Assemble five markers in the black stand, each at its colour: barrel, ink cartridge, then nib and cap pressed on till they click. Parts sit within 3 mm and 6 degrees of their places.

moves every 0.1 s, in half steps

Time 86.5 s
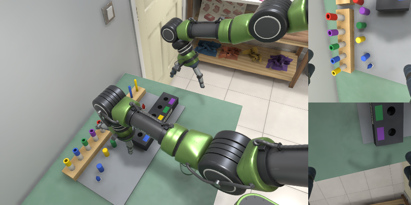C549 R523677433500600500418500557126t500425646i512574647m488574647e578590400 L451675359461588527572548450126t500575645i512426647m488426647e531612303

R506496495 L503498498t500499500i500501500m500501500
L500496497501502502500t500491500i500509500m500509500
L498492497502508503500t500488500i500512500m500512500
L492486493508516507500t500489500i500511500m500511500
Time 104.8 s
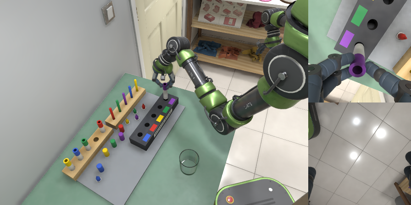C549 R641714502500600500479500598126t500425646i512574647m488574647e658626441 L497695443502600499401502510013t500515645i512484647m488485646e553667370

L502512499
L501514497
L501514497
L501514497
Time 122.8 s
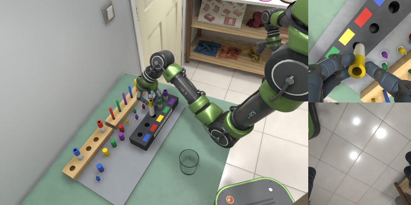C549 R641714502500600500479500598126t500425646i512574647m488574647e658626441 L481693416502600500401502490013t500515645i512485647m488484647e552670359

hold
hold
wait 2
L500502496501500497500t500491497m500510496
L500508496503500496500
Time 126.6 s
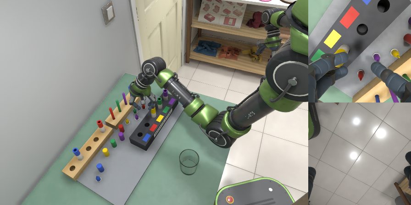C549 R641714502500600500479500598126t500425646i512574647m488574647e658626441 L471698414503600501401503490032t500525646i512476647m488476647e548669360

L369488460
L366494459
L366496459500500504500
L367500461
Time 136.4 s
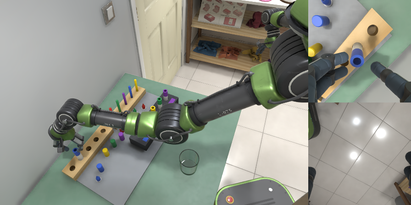C549 R640714502500600500479500598126t500425646i512574647m488574647e658626441 L400700365498600500401498490032t500525646i512476647m488476646e504645351

L504526498
L504534498
L504532498t500495500i500505500m500504500
L502522499t500494500i500506500m500505500
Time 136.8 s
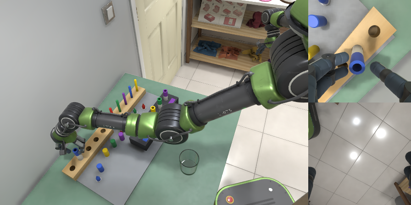C549 R640714502500600500479500598126t500425646i512574647m488574647e658626441 L400705365498600500401498490028t500523646i512477647m488477646e504645351

L504512498t500494500
Lt500494500i500506500m500505500
L504496498t500494500i500506500m500505500
L504484498t500494500i500506500m500505500
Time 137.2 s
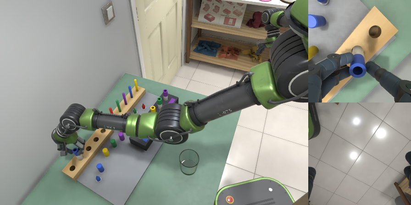C549 R640714502500600500479500598126t500425646i512574647m488574647e658626441 L400706365498600500401498490016t500516646i512483647m488483647e504645351

L504468498t500499499i500501499m500505500
L510442502t500496498i500503498m500502499
L523424506t500492496i500506497m500504498
L554424520499500498500t500489496i500508498m500506498
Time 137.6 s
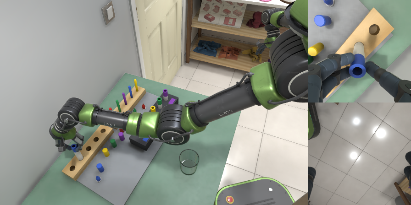C549 R640714502500600500479500598126t500425646i512574647m488574647e658626441 L402698365498600500401498489014t500515645i512484646m488483646e505646351

L590436533t500491497i500507498m500506498
L615452543500500496500t500491497i500508498m500507498
L629464548t500491497i500509497m500508497
L633474548t500490497i500510497m500509497
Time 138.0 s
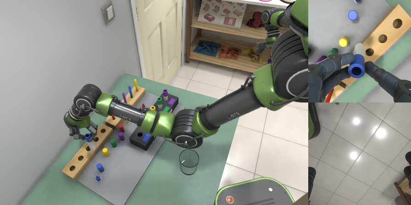C549 R641714502500600500479500598126t500425646i512574647m488574647e658626441 L419690372499600500401499490013t500514645i512484647m488483647e517655352

L634482550
L634488550500500496500t500490496
L635494551i500509497m500508497
L635500551
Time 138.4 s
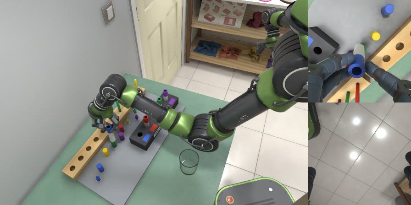C549 R640714502500600500479500598126t500425646i512574647m488574647e658626441 L441688381500600500401500490012t500514645i512485647m488484646e531664353

L634508550500500496500
L625514545
L611520539
L584522530501500497500
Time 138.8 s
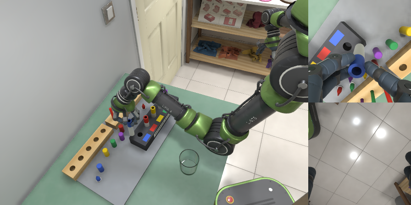C549 R641714502500600500479500598126t500425646i512574647m488574647e658626441 L460691388501600500401501490012t500514645i512485647m488484646e545669352

L559522520501500497500
L535516512
hold
hold
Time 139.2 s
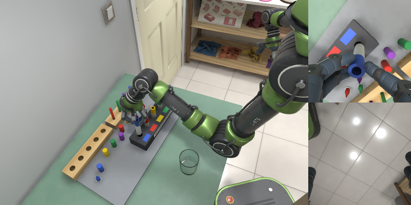C549 R640714502500600500479500598126t500425646i512574647m488574647e658626441 L465693390502600500401502489012t500514645i512485647m488484646e550671351

hold
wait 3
L501502497502500499500
L502506495503500496500
L502510495
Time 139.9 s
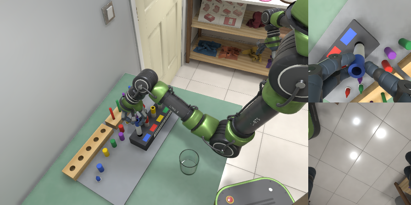C549 R640714502500600500479500598126t500425646i512574647m488574647e658626441 L466694390503600501401503489012t500514645i512485647m488484646e550671351

L503512496
L501514497
L501514497
L501514497
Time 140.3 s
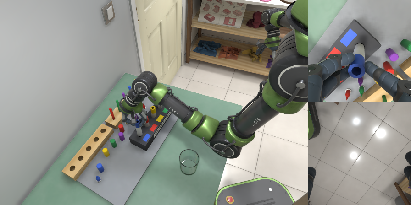C549 R640714502500600500479500598126t500425646i512574647m488574647e658626441 L466696390504600501401504490012t500514645i512485647m488484646e551671351

L504512498
L504512498
L502512499
L502512499
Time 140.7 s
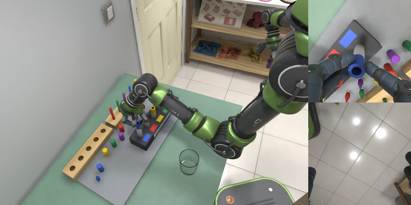C549 R640714502500600500479500598126t500425646i512574647m488574647e658626441 L466699390504600501401504490012t500514645i512485647m488484646e551671350

L502512499
L502514499
L501514497
L501514497t500491497m500509497
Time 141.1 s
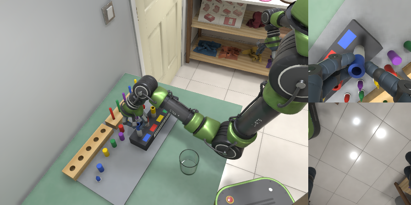C549 R640714502500600500479500598126t500425646i512574647m488574647e658626441 L466701390504600501401504490012t500514645i512485647m488484646e552671350

L501512497
L504512498
L504514498t500492497i500508497m500508497
L504514498t500497499i500503499m500503499
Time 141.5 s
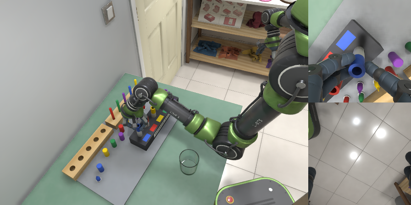C549 R640714502500600500479500598126t500425646i512574647m488574647e658626441 L466704390504600501401504490013t500514645i512485647m488484646e553672349

L502514499t500501500i500499500m500499500
Lt500502500i500498500m500498500
L502504499t500503500i500497500m500497500
Lt500504500i500496500m500496500
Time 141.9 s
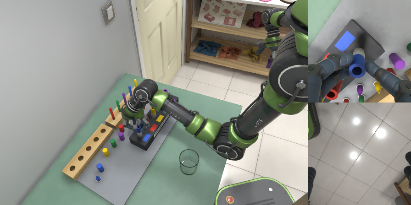C549 R640714502500600500479500598126t500425646i512574647m488574647e658626441 L466706390504600501401504490017t500517646i512483647m488482647e553672349

Lt500509500i500492500m500492500
Lm500494500
Li500496500m500497500
hold
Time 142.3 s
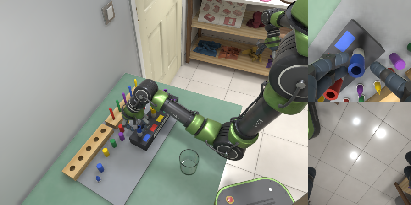C549 R640714502500600500479500598126t500425646i512574647m488574647e658626441 L466706390504600501401504490033t500526646i512476647m488475647e553672349

hold
L501496497
hold
L501494497
L502494499
L504492498
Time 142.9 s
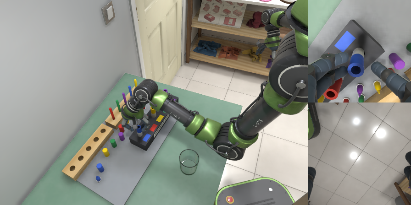C549 R640714502500600500479500598126t500425646i512574647m488574647e658626441 L465705390504600501401504490033t500526646i512476647m488475647e553672349

L504492498
L504488498
L502482499
L500470504
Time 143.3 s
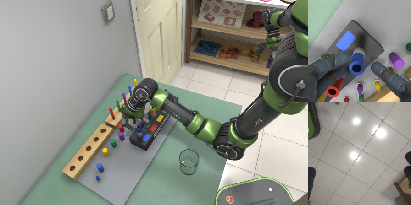C549 R640714502500600500479500598126t500425646i512574647m488574647e658626441 L466704390504600501401504490033t500526646i512476647m488475647e553672349

L494460519500504500500
L483454546500508500500
L470454575498512501500t500495500i500506500m500505500
L463462601498514501500
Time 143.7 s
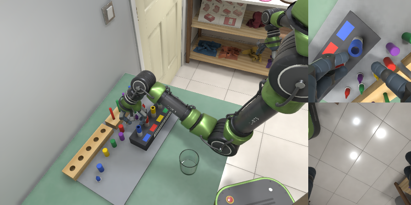C549 R641714501500600500479500598126t500425646i512574647m488574647e658626441 L463697396504600501400504493031t500525646i512477647m488476647e548670353

L458470617501514502500t500495500i500506500m500505500
L453478626501514502500t500499500i500502500m500501500
L452486629501514502500t500495499i500504499m500503499
L452492629501514502500t500499500i500502500m500501500
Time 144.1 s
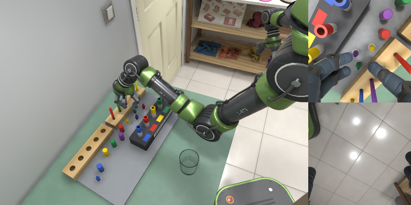C549 R640714502500600500479500598126t500425646i512574647m488574647e658626441 L455694416504600500400504501022t500520646i512482647m488480647e537663365

L455496625501514502500t500495498i500505498m500504499
L458502617501512502500t500499500i500499500m500501500
L465504600501512502500t500498500i500501500m500501500
L474506573t500496499i500503499m500503499
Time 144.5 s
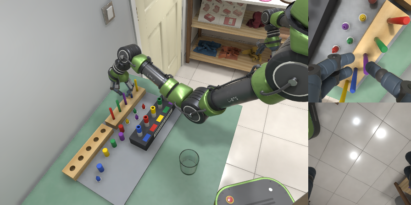C549 R640714502500600500479500598126t500425646i512574647m488574647e658626441 L448694435503600499400503508017t500517645i512484646m488483646e527654377

L484506548t500501500i500499500m500501500
L492502524t500502501
L498500510503502501500m500499501
hold
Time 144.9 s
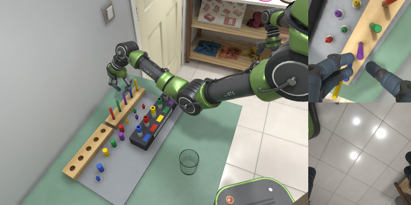C549 R640714502500600500479500598126t500425646i512574647m488574647e658626441 L445695442503600499401503510017t500518645i512484646m488484646e525650381

hold
L501498497500500500500
hold
hold
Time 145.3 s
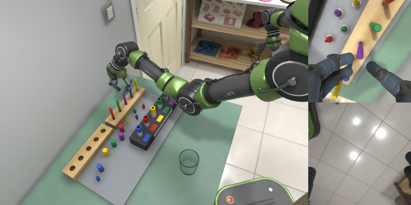C549 R640714502500600500479500598126t500425646i512574647m488574647e658626441 L445696442503600500401503511018t500518646i512483646m488483647e525650381

L504512498
L504528498
L504536498
L502536499t500495500i500503501m500504500
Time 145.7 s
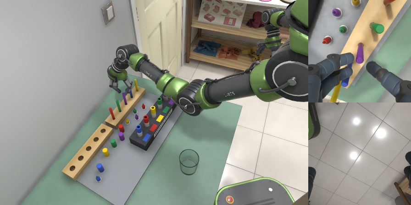C549 R640714502500600500479500598126t500425646i512574647m488574647e658626441 L445700442503600500401503511018t500518646i512483646m488483647e525650381

L502526499t500494500i500504501m500505500
Lt500494500i500505500m500505500
L504506498t500494500i500506500m500505500
Lt500494500i500506500m500505500
